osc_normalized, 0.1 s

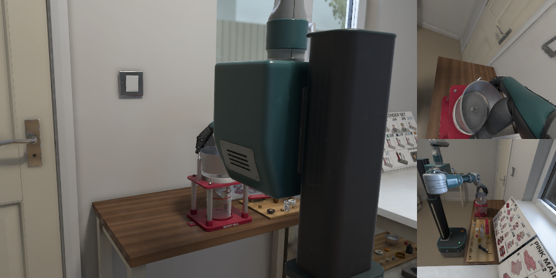R 441 -107 215, 0 0 -100, 60 80 0, 96, tips 16 -19 119, 21 116 119, 4 112 123, -13 107 121, -28 105 102. Base. Camera -461 449 445, 86 -49 -18, -49 -87 2

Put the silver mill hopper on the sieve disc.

[0.009, -0.001, -0.019, 0.018, 0.024, 0.000, -1.00, 0.000, 0.000, 0.000, 0.000, 0.000, 0.000, 0.000, 0.000, 0.000, 0.000, 0.000, 0.000, 0.000, 0.000, 0.000, 0.000, 0.000, 0.000]
